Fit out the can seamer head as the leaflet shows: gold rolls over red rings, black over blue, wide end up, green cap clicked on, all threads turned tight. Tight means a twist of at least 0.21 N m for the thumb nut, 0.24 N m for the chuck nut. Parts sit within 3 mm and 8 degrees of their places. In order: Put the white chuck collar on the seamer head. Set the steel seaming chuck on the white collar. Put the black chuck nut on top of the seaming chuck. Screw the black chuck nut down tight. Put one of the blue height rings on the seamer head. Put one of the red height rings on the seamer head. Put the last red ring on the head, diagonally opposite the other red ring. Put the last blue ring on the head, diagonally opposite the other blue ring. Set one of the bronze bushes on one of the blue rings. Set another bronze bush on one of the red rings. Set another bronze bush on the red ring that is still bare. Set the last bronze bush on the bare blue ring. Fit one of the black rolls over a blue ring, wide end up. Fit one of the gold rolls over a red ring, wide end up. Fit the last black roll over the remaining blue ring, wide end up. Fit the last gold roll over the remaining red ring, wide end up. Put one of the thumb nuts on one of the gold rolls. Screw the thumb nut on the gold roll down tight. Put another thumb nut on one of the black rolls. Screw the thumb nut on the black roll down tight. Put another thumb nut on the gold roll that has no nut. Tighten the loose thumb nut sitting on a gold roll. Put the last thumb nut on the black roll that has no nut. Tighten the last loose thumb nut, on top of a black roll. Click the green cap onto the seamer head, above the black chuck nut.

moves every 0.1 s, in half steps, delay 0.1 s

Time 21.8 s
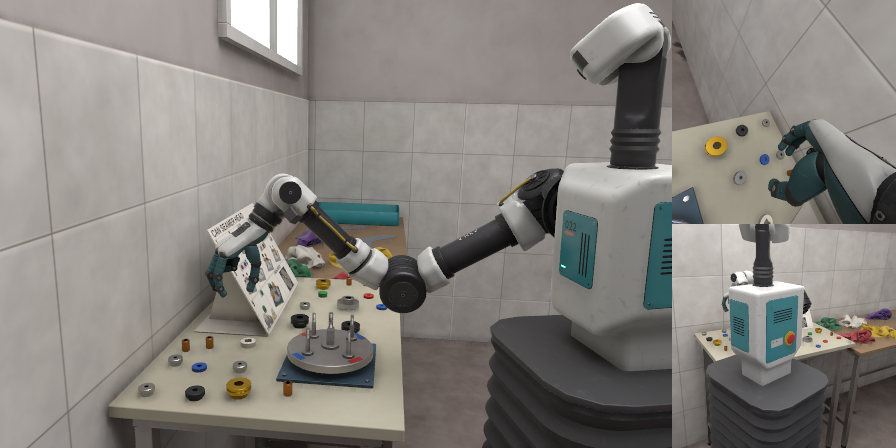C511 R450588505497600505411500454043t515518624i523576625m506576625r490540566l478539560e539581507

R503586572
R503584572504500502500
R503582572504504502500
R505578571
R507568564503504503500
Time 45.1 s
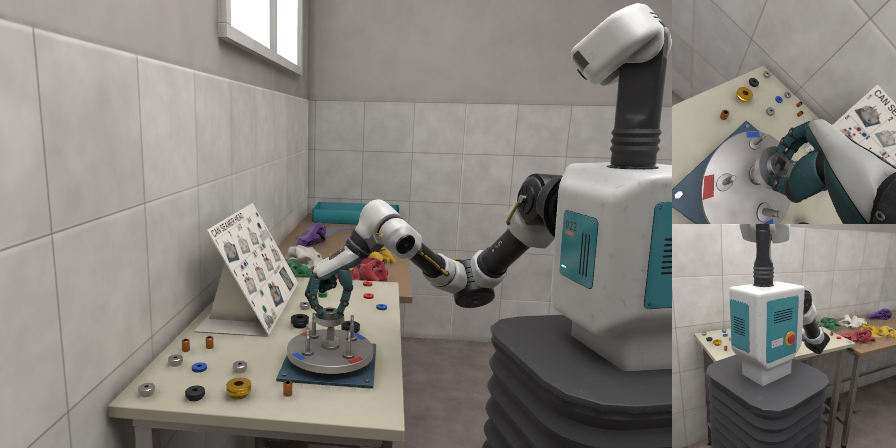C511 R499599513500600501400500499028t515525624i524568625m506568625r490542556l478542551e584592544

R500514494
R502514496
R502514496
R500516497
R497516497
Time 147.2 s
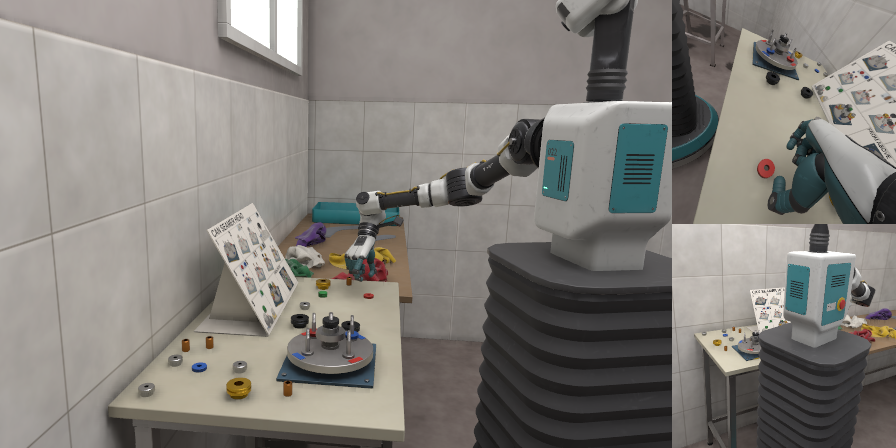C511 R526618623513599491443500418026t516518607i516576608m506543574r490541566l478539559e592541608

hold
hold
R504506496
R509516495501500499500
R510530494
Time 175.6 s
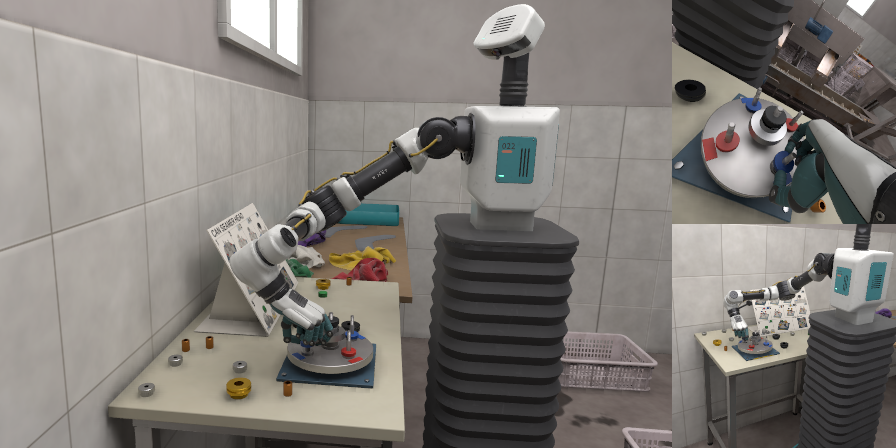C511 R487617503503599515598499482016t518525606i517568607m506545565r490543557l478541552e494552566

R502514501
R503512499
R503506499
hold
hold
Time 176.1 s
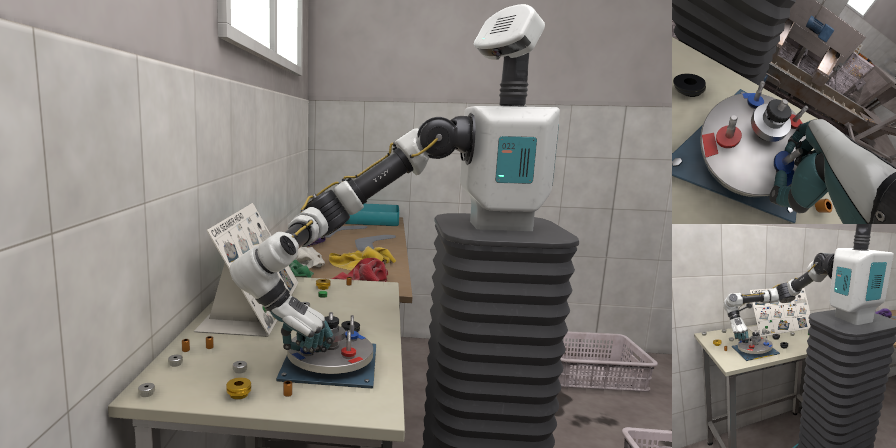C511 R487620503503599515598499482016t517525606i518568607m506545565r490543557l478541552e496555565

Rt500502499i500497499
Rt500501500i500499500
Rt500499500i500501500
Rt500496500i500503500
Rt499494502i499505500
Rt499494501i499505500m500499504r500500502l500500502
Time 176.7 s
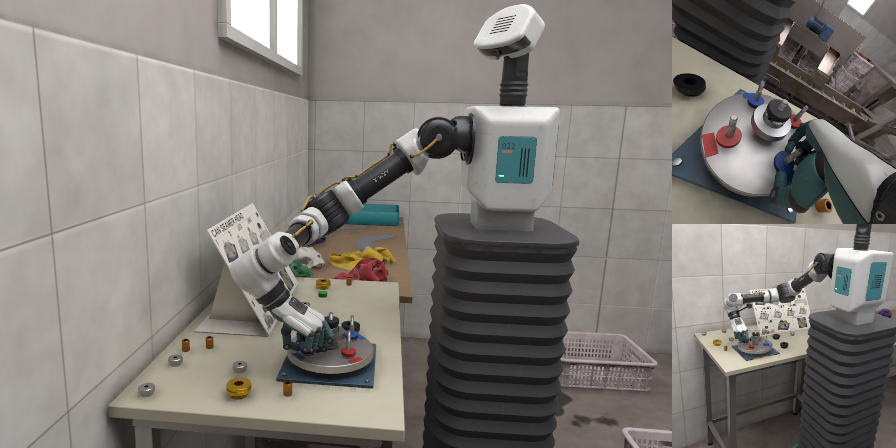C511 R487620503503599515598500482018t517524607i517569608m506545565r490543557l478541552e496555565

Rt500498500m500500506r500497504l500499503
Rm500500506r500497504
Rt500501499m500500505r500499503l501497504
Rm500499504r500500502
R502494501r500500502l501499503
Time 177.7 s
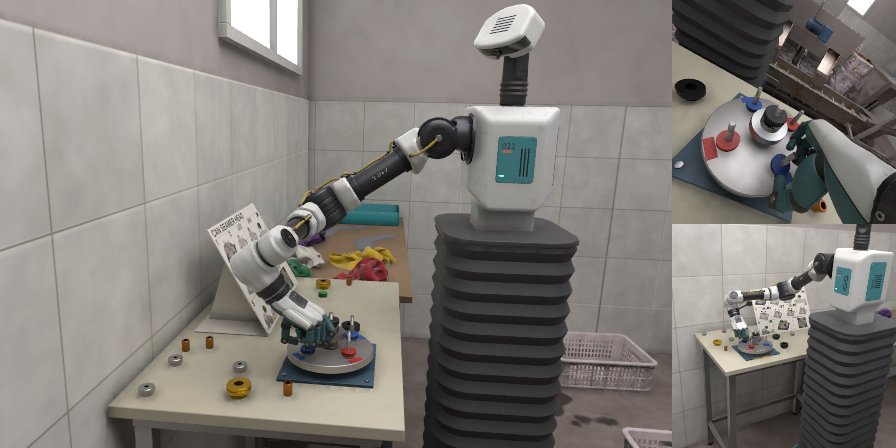C511 R487615503503599515598500482024t516520607i516574608m506543574r490540565l479539558e493551567

R504460500
R504480500
R503490499
hold
hold
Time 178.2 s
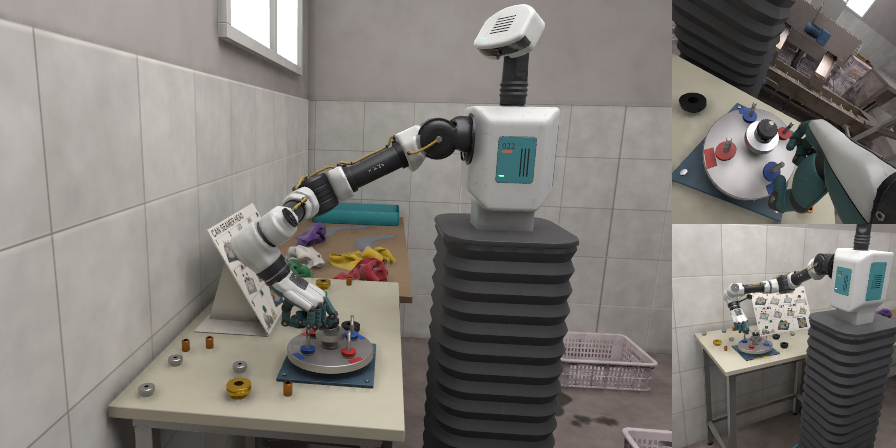C511 R488607503503599515598500482024t516520607i516574608m506544574r490540566l479539559e489544569

hold
Rt500500501i500501502m500500501
Rt501495508i500507510m499501512
Rt501485516i501519517m498514535
Rt499475515i505526513m499537546
Rt499474508i507521506m501557537
Rm502543517
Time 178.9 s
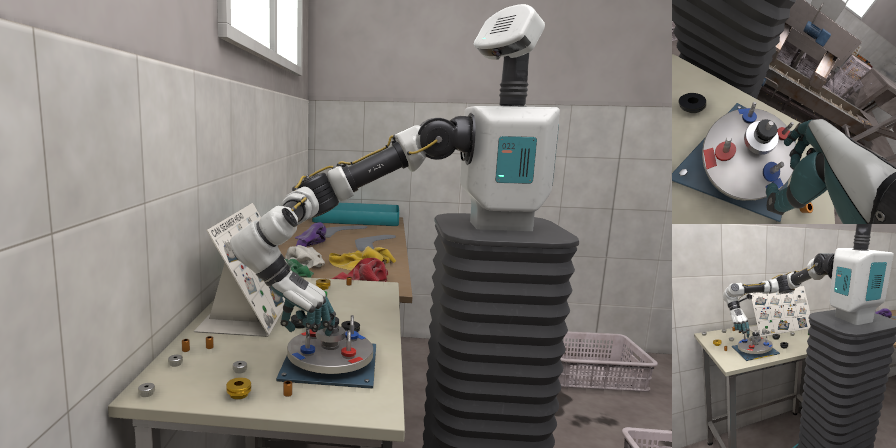C511 R488607503503599515598500482055t517505622i517594624m505556609r490540566l479539559e489544569

Rt499493499i503504499m502527502
Rt499498499m500512499
Ri501501500
Rm500503500
hold
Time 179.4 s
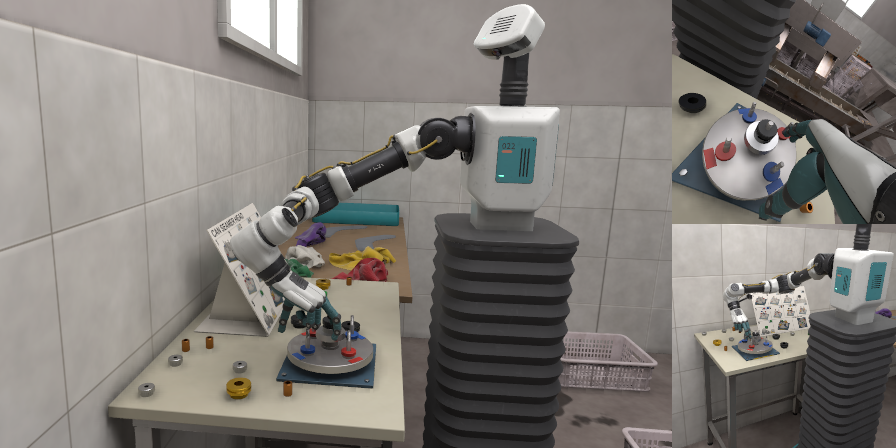C511 R488607503503599515598500482096t515489623i523606624m506606625r490540566l479539559e489544569

hold
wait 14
R497494496t500506502i500497501m500497500
R489490491500506500500t500518502i500488501m500488500
R469496478500520500500
R451504465500538500500i500489500m500488500
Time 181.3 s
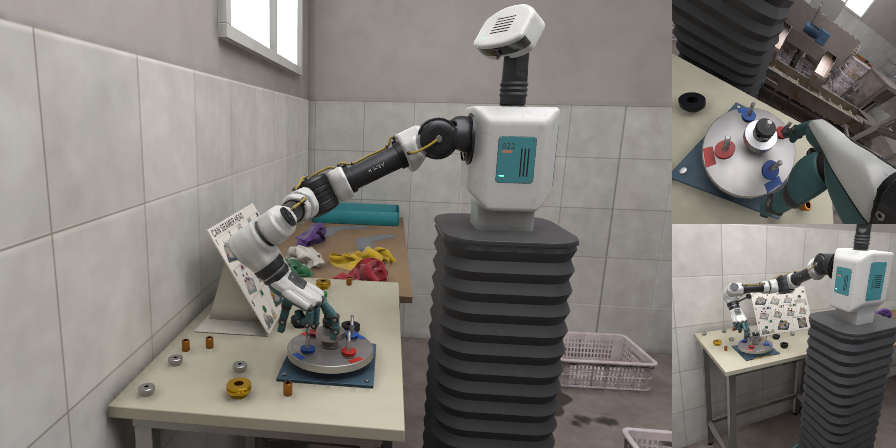C511 R486606502503599515598499481092t515495624i524601626m506602625r490540566l479539559e490544568

R442514460500554500500t500508500i500490500m500488500
R440518464499566502500t500511500i500489500m500488500
R445518471498574503500t500512500i500489500m500488500
R450516479498576503500t500510500i500489500m500488500
R456516484498576503500t500508500i500488500m500488500
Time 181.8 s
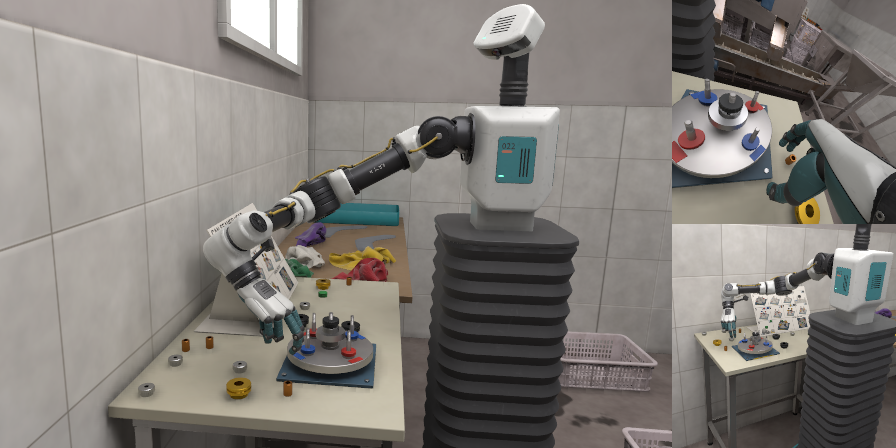C511 R473610493510599511578500438052t515515625i524582626m506582625r490540566l479539559e490545565

R459514486497574505500t500499500i500499500m500499500
R462512490499574506500t500505499i500497499m500497499r500500499l500501499
R466510495499574506500i500495500m500496500r500500501l500500501
R471510498499566506500t500504499i500496499m500497499r499500500l501500500
R475506500499560506500t501506499i500496499m500496499r500500498l500500498
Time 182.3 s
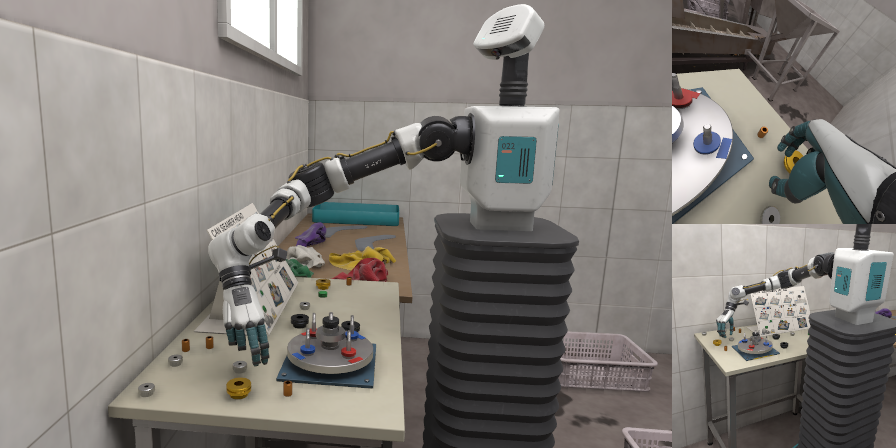C511 R461615490511599503518501402032t515523624i524571625m506571625r490540566l479539559e486534576

R479504500500550504500t500501500i500499500m500499500r500500499l501500500
R483502502500544504500t500504499i500497500m500497500r500500499l500500499
R485502503500540504500t500499501i500499501m500499501r500500502l500500502
R486500504498538503500t500502500m500499500r500500501l500500501
R485500506499540502500t500497500i500501500m500501500r500500501
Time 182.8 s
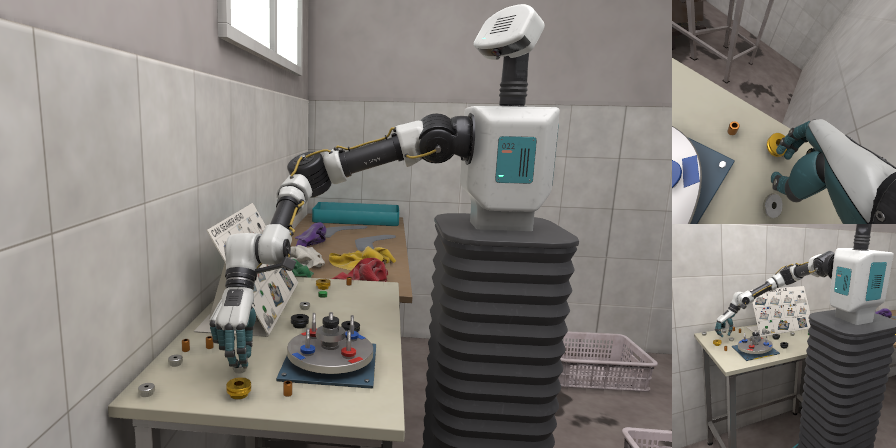C511 R455616490508600499478501403026t515527624i524568625m506568625r490540566l479539559e485532581

R484498507501542503500t500499500
R480498512503546504500
R474496513503550504500
R464494519503560504500
R457492527503568504500m500499500
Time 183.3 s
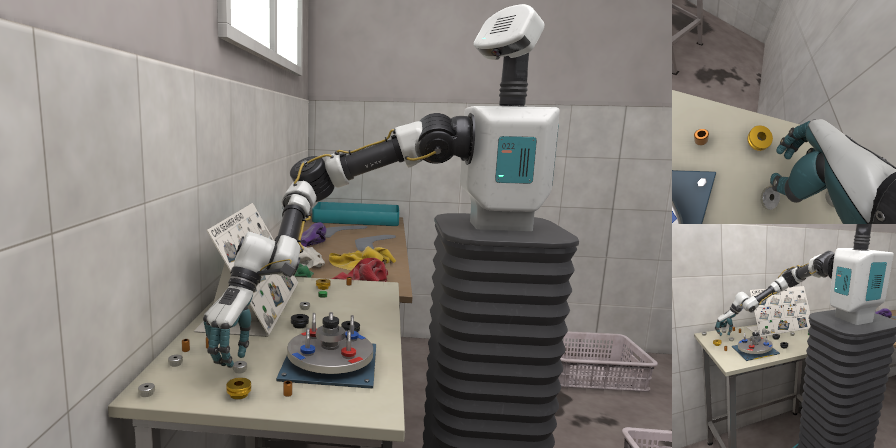C511 R450617492505600498446501416028t515525624i524569625m506569625r490540566l479539560e487536583

R451488534504572505500
R444486542504574505500
R438482550504574505500
R435478558503574502500
R434476564503574499500
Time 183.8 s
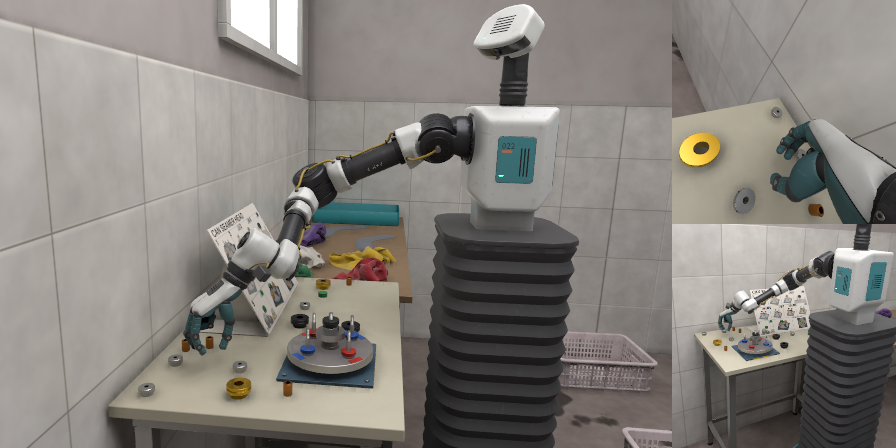C511 R434614502500600499405500470028t515525624i524569625m506568625r490540566l479539560e488539582

R436474569503574499500
R442474575502574501500
R452478576502570501500
R467488562502554501500
R485498542501536498500
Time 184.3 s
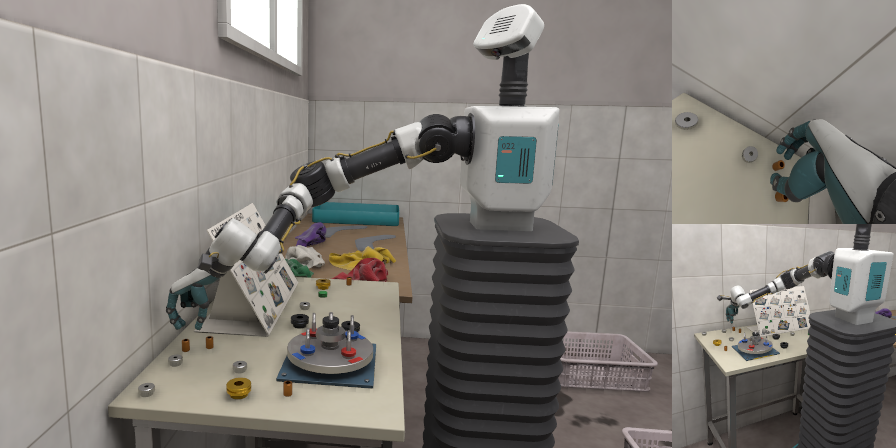C511 R419610520500600499405500531028t515525624i524569625m506568625r490540566l479539560e487538578

R496504523501518498500
R501502510
R503500504502502501500
hold
hold
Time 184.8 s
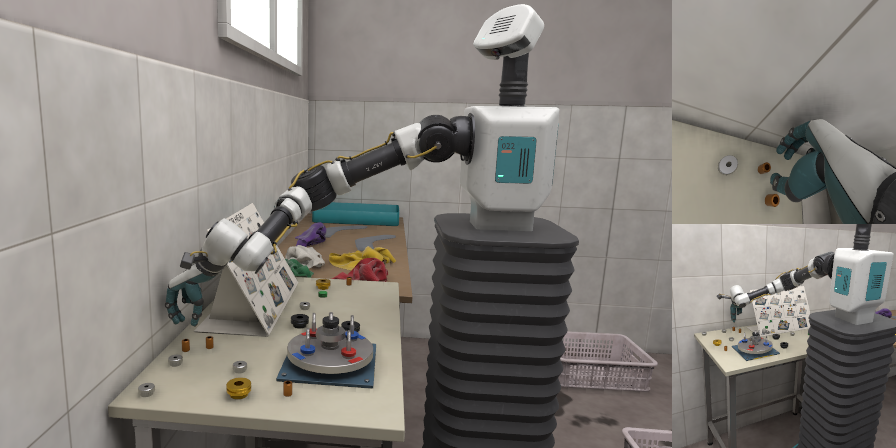C511 R417611524500600500410500543028t515525624i524569625m506568625r490540566l479539560e488541577

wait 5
R504494500
hold
hold
hold
R502504501
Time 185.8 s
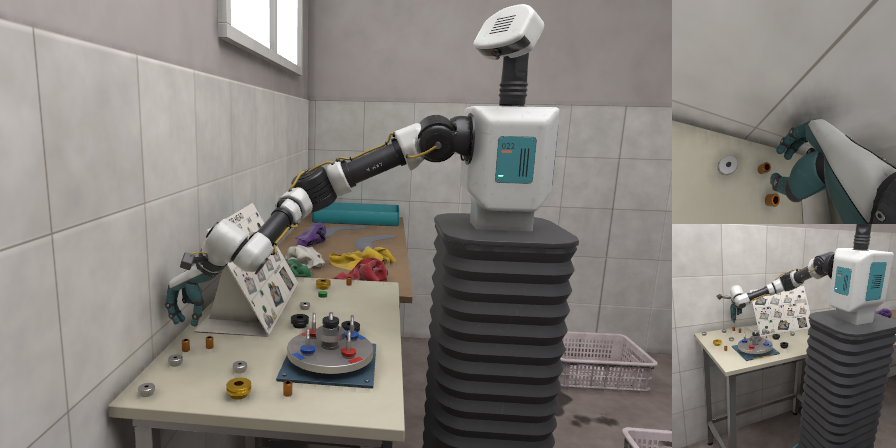C511 R417611524500600500410500543028t515525624i524569625m506568625r490540566l479539560e488541577

R500514500
R500526500
R500534500
R502538501
R503536499
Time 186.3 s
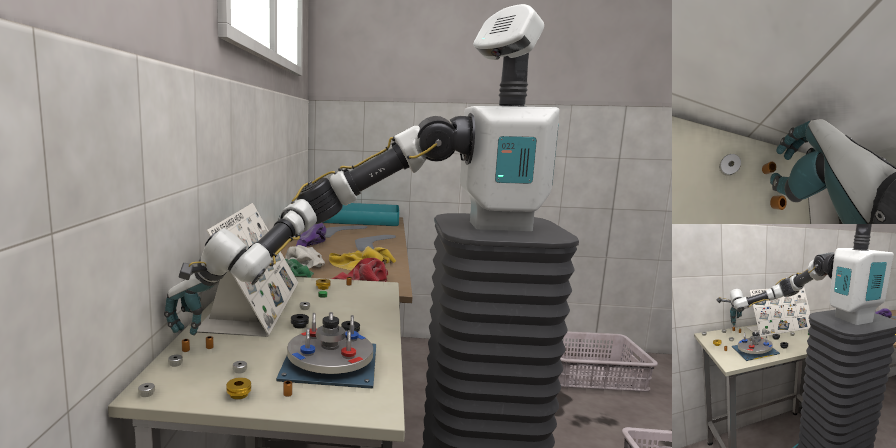C511 R416618524501600500410500543028t515525624i524569625m506568625r490540566l479539560e493550573

R503528499499500502500
R504520500t500504500i500496500m500496500
R503512502
R504506500t500504500i500496500m500496500
Rt500503500i500496500m500496500
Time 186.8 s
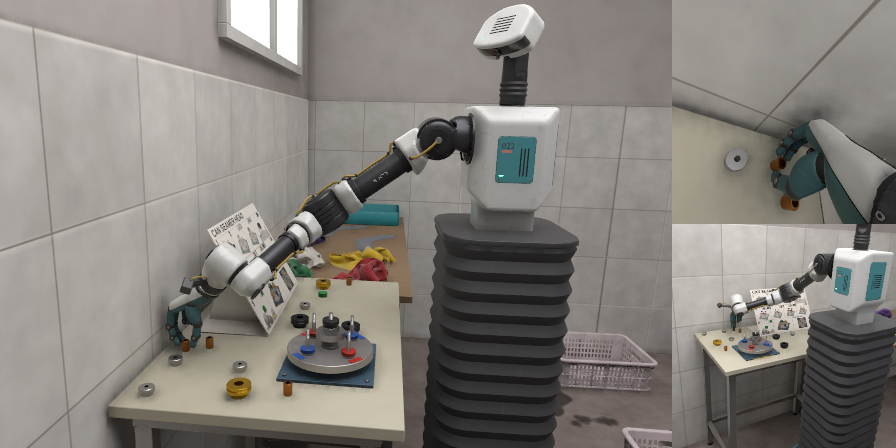C511 R416624524500600500410500543020t515529624i524565625m506564625r490540566l479539560e496555570

Rt500503500i500496500m500496500
Rt500503500i500496500m500496500
Rt500503500i500496500m500496500
Rt500503500i500496500m500496500
Rt500499500i500495500m500501500
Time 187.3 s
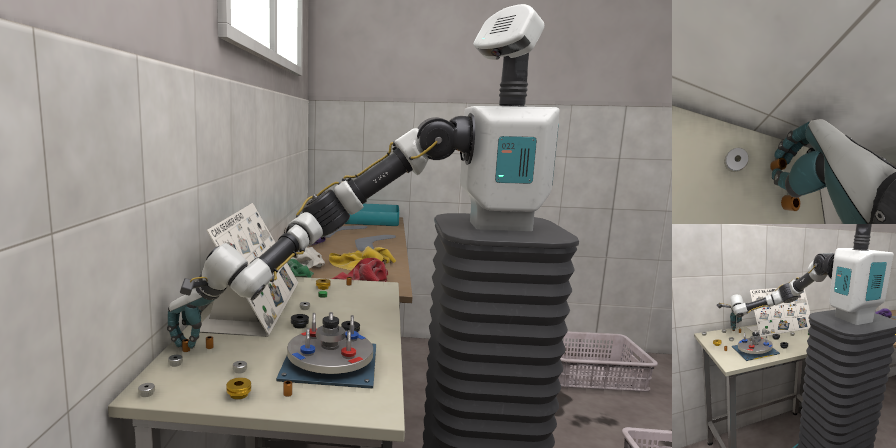C511 R416624524500600500410500543013t515532624i524560625m506560625r490540566l479539560e496555570

Rt500503499i500499499m500499499
Rt500508498i499498499m500497499r500500498l500501498
Rt500507498i499500499m500498499r500500497l501500497
R502490501t500504499
R502480501m500498499r500500497l500500498
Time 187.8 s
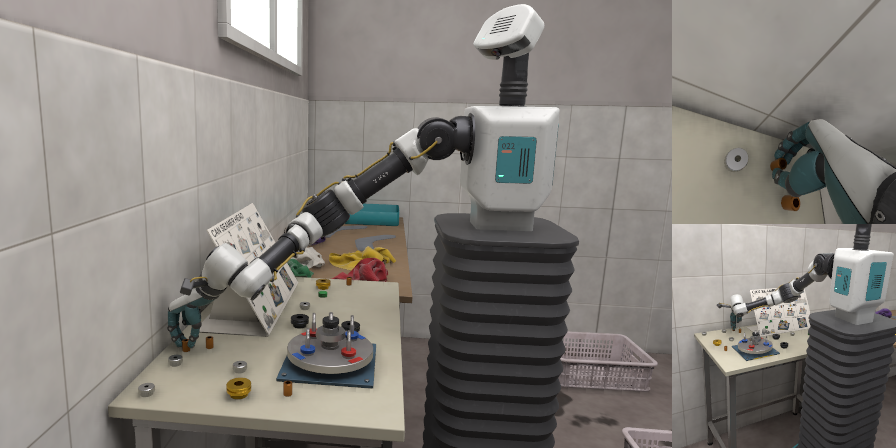C511 R416624524500600500410500543011t515533624i524560625m506560625r490540564l479539557e496555570

R504458497i500497499l500501498
R507432488t501504499r500501498
R517420473m500497499r500501498l500501498
R534422455500502500500t501505499
R555434444500500500500t500506499m500497499r500501498
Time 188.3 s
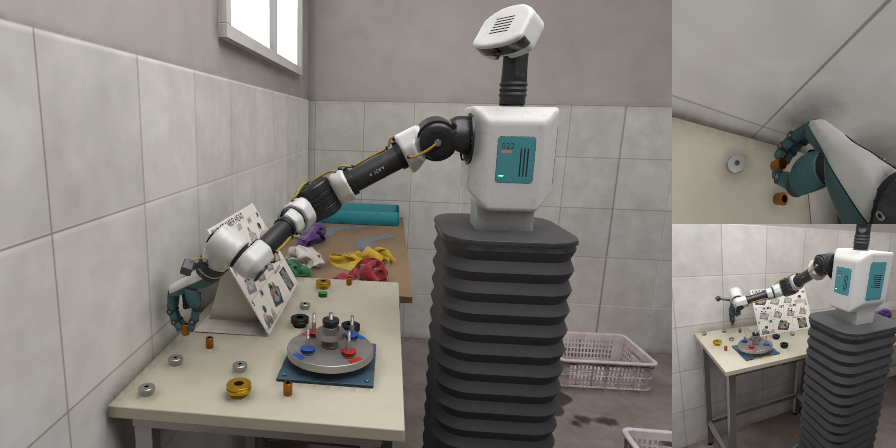C511 R418611520499600499410500543011t516533624i524559625m507559625r490541561l479540554e491547574

R569446438500496500500r500501498l500500499
R583458441501490498500i499497499m499496499l500501498
R595468450501486498500t500506498r500501498
R602472461501484498500
R605476469501480498500
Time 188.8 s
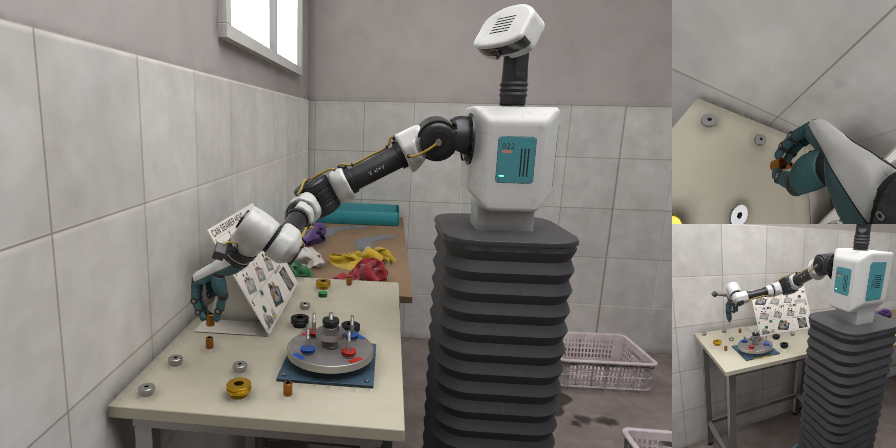C511 R438600506499600500407499537011t516533624i524559625m506559625r490542558l478541552e491546574

R608478476500476500500
R608480483500474500500
R612482489501472498500
R611484494501472498500
R610488500501470498500
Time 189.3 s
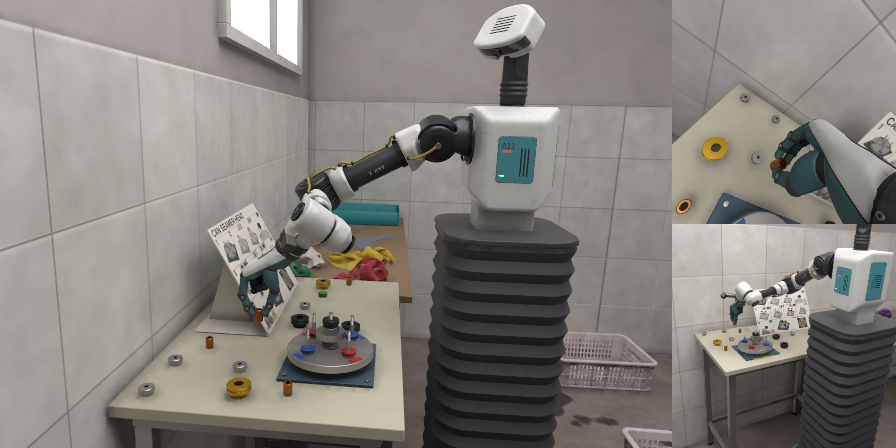C511 R465595502499600500401499516011t516533624i524559625m506559625r490542557l478542552e491545579

R607492505501468498500
R593496506501472498500
R568502506499480497500
R540506502501488498500
R521506500500492500500
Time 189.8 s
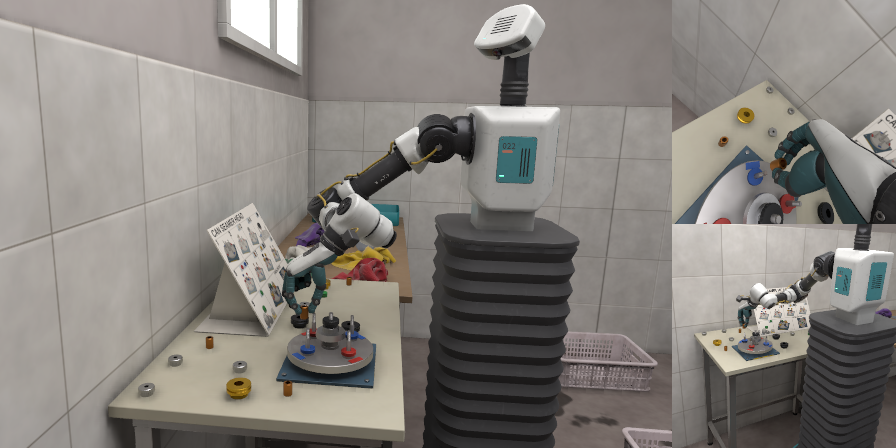C511 R486594503500600499400500494011t516533624i524559625m506559625r490542557l478542552e498556584

R510504499
R505502498
R504500497
hold
hold
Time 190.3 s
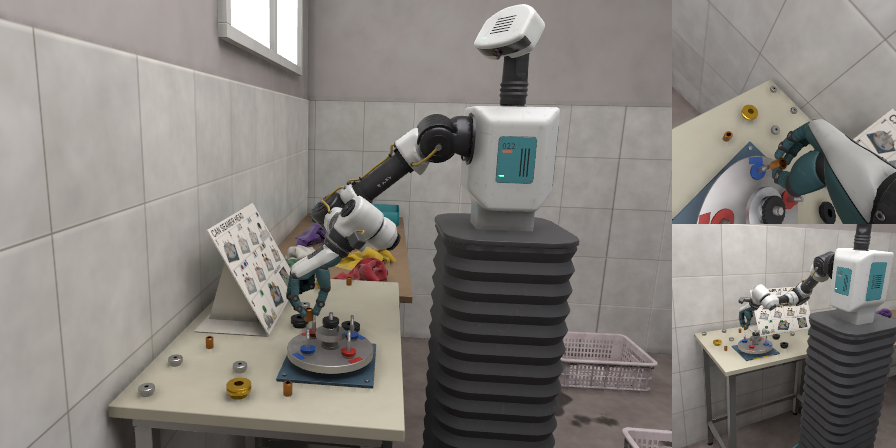C511 R488596504500600499400500491011t516533624i524559625m506559625r490542557l478542552e502560585

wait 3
Rt499506498
hold
R503500495
hold
R503500495
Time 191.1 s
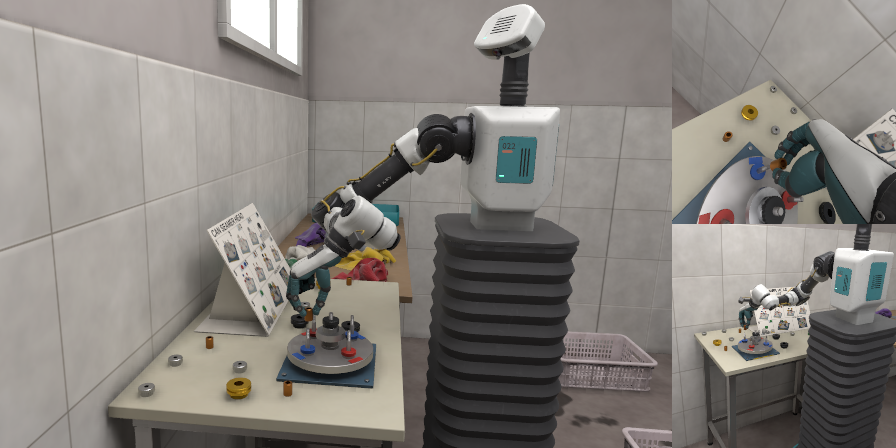C511 R488596504500600499400500491011t515533624i524559625m506559625r490542557l478542552e502560585

hold
hold
hold
R503504495
R503510495
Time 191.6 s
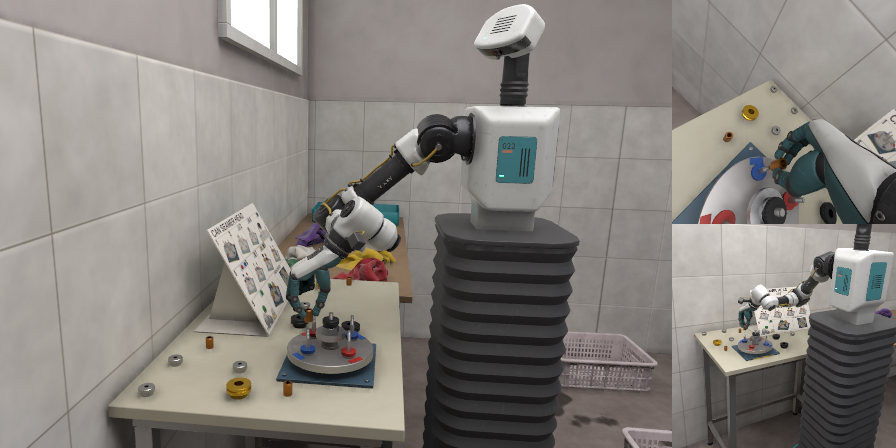C511 R488596503500600499400500492011t515533624i524559625m506559625r490542557l478542552e503561585

R503512495
R502512497
R502512497
R503512499
R503514499m500496498
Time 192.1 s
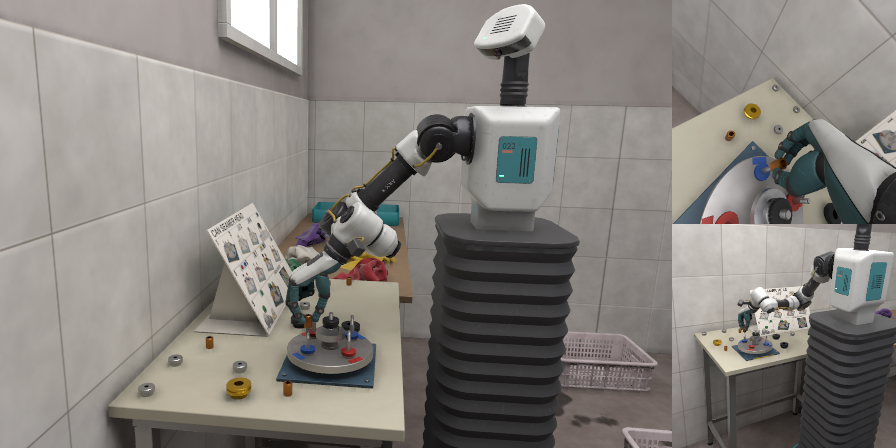C511 R488600503500600499400500492011t515533624i524559625m506559625r490542557l478542552e508566585

R503518499
R504522497
R504522497
R504522497
R501520498
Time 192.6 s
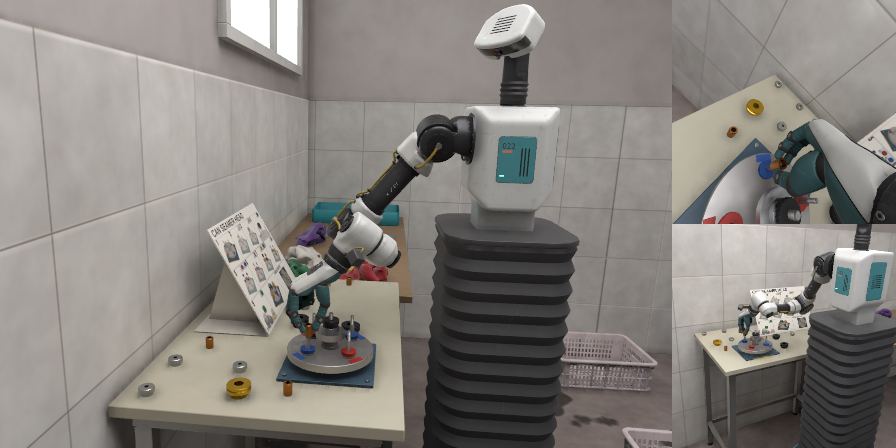C511 R488605503500600500400500492011t515533624i524559625m506558625r490542557l478542552e512570585

R501520498
R504520497
R504516497
R504508497
hold
